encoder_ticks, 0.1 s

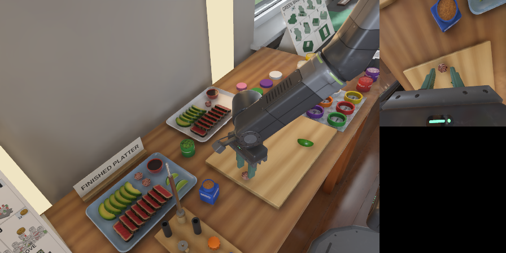R joints -33 42 94 0 44 -38, 490 200 59, 0 0 -100, 94 -34 0, 37. Torso joints 465. Base. Camera 245 641 693, 53 -52 -67, -77 -63 -12
1675,2530,3113,2049,2546,1620,37,465,0,0,2048

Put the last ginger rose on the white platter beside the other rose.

1675,2541,3116,2049,2532,1614,34,465,0,0,2048
